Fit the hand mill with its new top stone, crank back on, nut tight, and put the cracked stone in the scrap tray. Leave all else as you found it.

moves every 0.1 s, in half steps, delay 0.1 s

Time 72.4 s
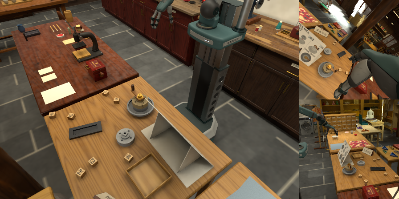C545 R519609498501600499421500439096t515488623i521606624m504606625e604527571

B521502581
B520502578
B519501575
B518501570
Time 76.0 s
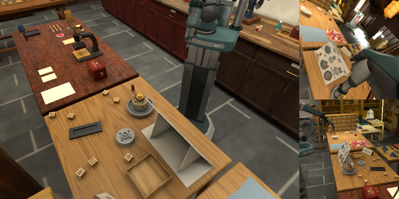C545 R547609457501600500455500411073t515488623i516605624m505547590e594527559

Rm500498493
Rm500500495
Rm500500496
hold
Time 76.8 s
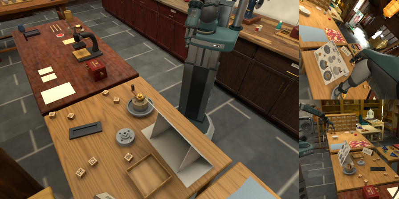C545 R545612457500600497451498413056t515496625i515592626m506544574e593526556

R421568500479524508500t500499500
R412576500478526509500t500508501i500489500m500500498
R411580502478526509500t500502500i500498500m500500499
R411582505478526509500t500501499m500500501
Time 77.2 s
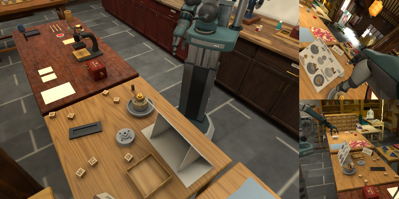C545 R529626455494598483438483423045t515503626i515584626m506544573e586525543

R414586507479524508500t500499499m500500501
R418590512483524506500t500498500i500500499
R424594517483524503500t500509501i501489500m500500498
R429596521486524501500t499500500i500501500m501500500
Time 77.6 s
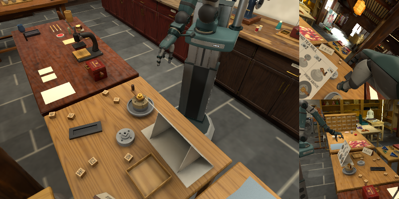C545 R512644456487595472427472438047t515503625i515586625m506544574e568530525

R434600524487522499500t500501499m500500501
R440602529488524495500t500498499m500500501
R446604532490524490500
R453606536490524488500
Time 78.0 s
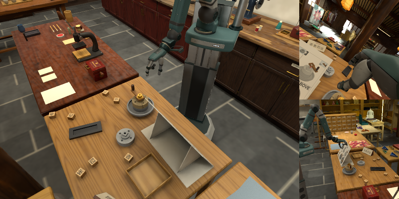C545 R500664460485593466417469454045t515506624i515588625m506543574e547543511

R459606538491526486500
R465604541491526483500
R472596542492526482500
R481574535492520485500
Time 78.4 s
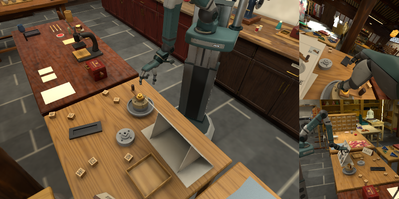C545 R492686467489592462407477471045t515505624i515588625m506544574e531560505

R487548523495514490500
R492526514497508494500
R495512509499504499500
hold
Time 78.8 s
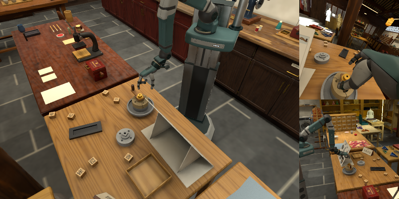C545 R490695471491591460403483481045t515505624i515588625m506544574e526566504

hold
hold
hold
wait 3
R490510502500504494500t500508500i500493500
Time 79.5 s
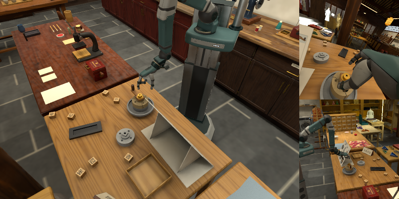C545 R490695472491591460403482481045t515505624i515588625m506544574e526566504

R477520504498510487500t500512500i500488500
R466528504498516482500t500511500i500489500
R461534507496520480500i500495500m500500499
R465536506497518483500t500501500i500498500m499500500
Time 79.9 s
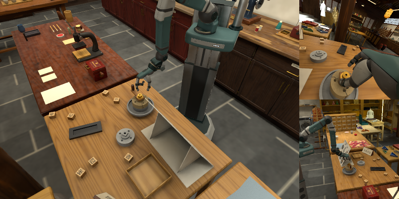C545 R484701472497591459401493491028t515517624i515576626m506544574e523569505

R473534505497514486500i500496500m499500500
R485532505t501509499i501487498m500500498
R493534505500504497500t500500499i500499500m501500500
R497532503t500499500i500504500
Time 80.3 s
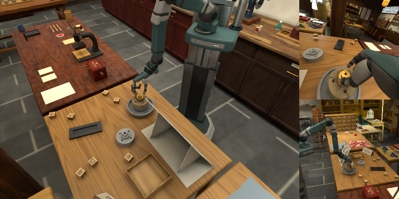C545 R480708473501591458400500498020t516521624i516569625m506543573e520575505

R499530501t499497501
R499518501
hold
hold
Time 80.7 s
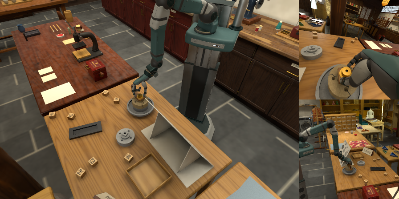C545 R480712473501591458400500498026t515518625i516576625m507543574e518579505

Rt500507499i499496500
hold
Rt500506500i500496500
Rt500499500i500495500
Ri500495500
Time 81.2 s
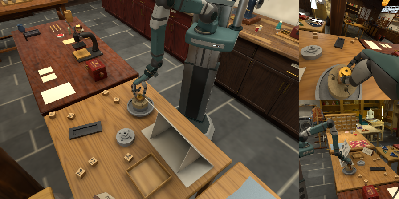C545 R480712473501591458400500498019t515524624i515572625m507543574e518579505

Ri500495500
Ri500495500
Ri500495500
Ri500494500
Rt501504500i501495499
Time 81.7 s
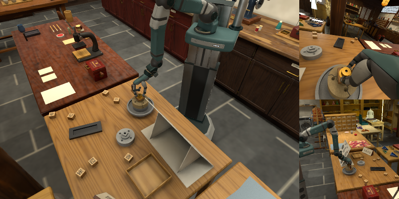C545 R480712473500591458400500498018t515522624i515565626m507543574e518578505

Rt501514497i502486495m500500498
Rt502523494i504478491m500500497
Rt502525493i504475490m500500497
Rt502525493i504474490m500500497
Rm500500497
Rm500500497
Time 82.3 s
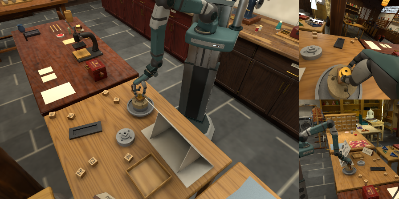C545 R480712473500591458400499498014t515525624i515565625m507544570e518579505

Ri505473489m500500497
R501502499501498499500
R500506497511490500500m500500497
R500510492521478501500
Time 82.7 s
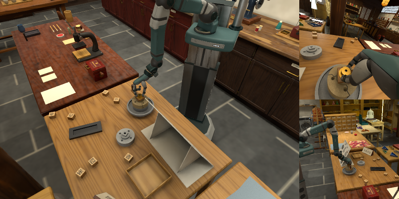C545 R480712474501591459400500497014t516526624i519565626m507544567e518578505

R500510489526472502500t500523492m500500497
R501510490524470503500
R502510489524470503500
R504510490526468505500i500474489m500501499
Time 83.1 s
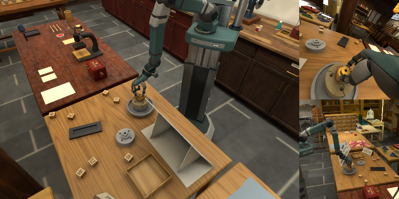C545 R480712474504597475402499479014t520525624i520564626m507544563e519576505

R504510490524468506500
R505510491521468506500
R504512496521468506500
R504512496523468508500
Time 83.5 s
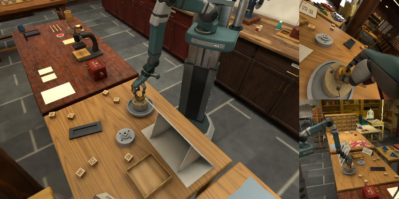C545 R480712472503600491409498458014t520525624i515564625m507545563e521575503

R507512496522468509500t495524492
R507512495520468511500
R507512496519468512500t496524492
R507512495519468512500
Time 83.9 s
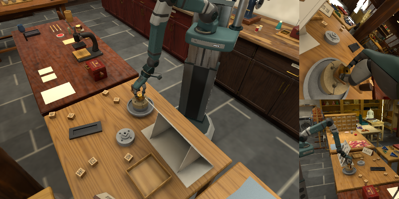C545 R480712472495600504421499439013t523526624i515564625m507545563e522574502

R507512498517468514500
R507510498516470515500
R507510498516470515500
R506508500515470516500
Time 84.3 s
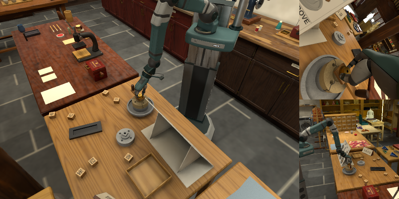C545 R480712472483598513436499423013t522527623i515565625m507545563e523574501

R504506501515472519500
R504506501514472521500
R504504501512474522500
R504502501511476521500t499517495i503480493
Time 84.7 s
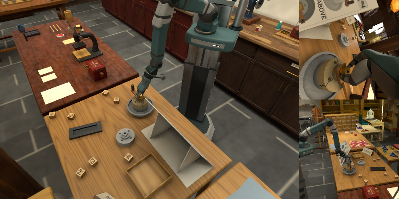C545 R481712472467593518452500412013t520527623i515565625m507545563e523576499

R503502503508484512500t500506499i501493498
R500502503503494506500t500499500i500501500
Rt500496500i500503500
Ri500503500
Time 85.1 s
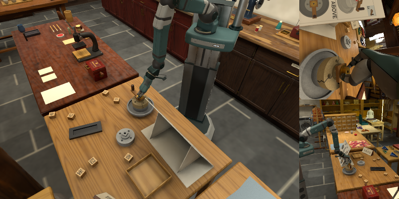C545 R481712472458589518460500408014t520527623i515567626m507545563e523576499

hold
R497500500t500498500
R483500503500502500500
R469500510500506500500
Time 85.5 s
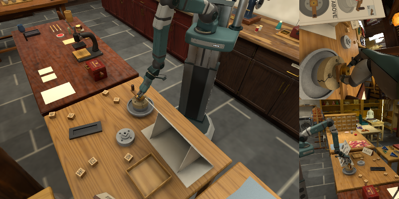C545 R480712472458589518460500408019t520523623i515569626m507545563e523577499

R478500523500508500500
R505500530i500501500m500500501
R548500507500494500500t498501501m500499505
R573500477500486500500t497500501m500499506
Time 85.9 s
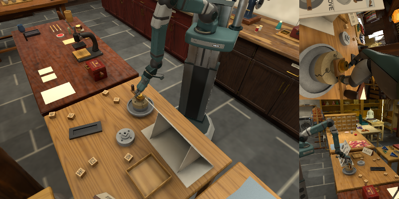C545 R479712476459589519457500410020t520523623i515571626m507545563e522576501

R549502456500486500500t497500501i502496499m499500506
R501500452500492500500i502491499m499500504
R445500479500504500500t499500500m500500502
R423500516500512500500t499500500i500499500m500500502
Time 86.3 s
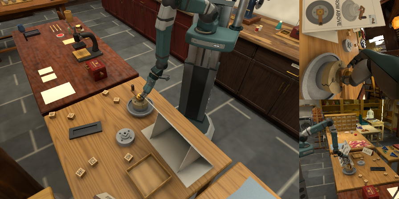C545 R484712468457589516464500407020t517522624i515571625m506544570e524576497

R453502541500514500500m500500502
R505502545t498506499i500501500m500500502
R556500519500496500500t499502500m500500502
R579498483500486500500m500500502
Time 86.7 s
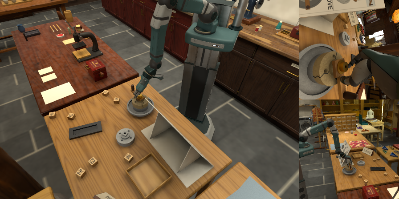C545 R478712476459589520457500410020t516523624i515571625m506543572e522576501

R548502457500486500500
R498500452500492500500i502490499
R445500479500504500500i500496500
R424500517500512500500i500499500
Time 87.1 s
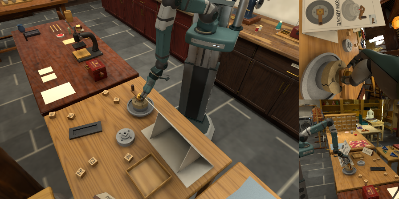C545 R484712468457589516464500407020t515522625i516571625m506543574e524576497

R452500543500514500500
R502502545500508500500t498506499
R557500518500496500500t499502500
R580498481499486501500
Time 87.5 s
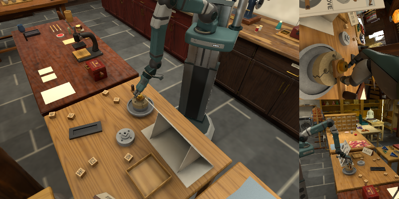C545 R478712476459589520457500410019t515523624i515571625m506543574e522576501

R548502457500486500500t500499500
R498500452i501491499
R445500479500504500500
R424500517500512500500i500499500
